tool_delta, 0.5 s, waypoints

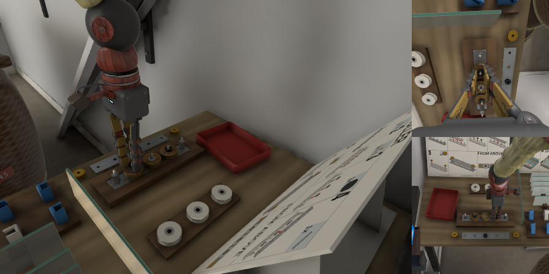R -145 362 437, -1 100 0, -71 -1 70, 17. Camera 418, 3 56 83, 100 -5 0

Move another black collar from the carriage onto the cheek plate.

R500558471500500501495
